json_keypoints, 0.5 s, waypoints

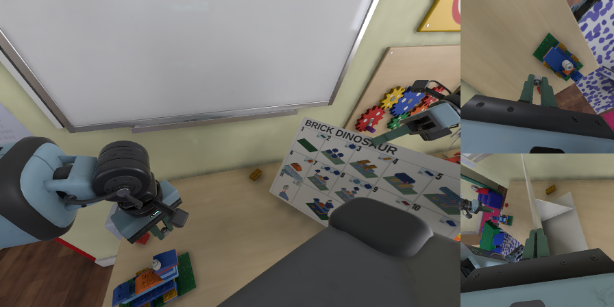R 288 -553 320, 43 59 -68, 32 -81 -50, 3. L 395 24 186, 0 -1 -100, -37 93 0, 14. Base. Camera 177 -40 566, 67 -36 -65, -47 -88 0
{"right": {"points": [236.9, -624.1, 402.0, 284.8, -544.0, 325.6, 292.1, -562.4, 314.4]}, "left": {"points": [395.6, 24.4, 306.4, 388.7, 39.6, 186.3, 401.5, 7.6, 186.4]}, "base": [0.0, 0.0, 0.000]}

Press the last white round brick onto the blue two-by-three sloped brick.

{"right": {"points": [236.7, -624.7, 402.2, 284.9, -545.3, 325.5, 291.4, -561.4, 315.5]}, "left": {"points": [376.2, 40.9, 329.0, 373.4, 50.8, 209.0, 376.3, 30.6, 209.0]}}
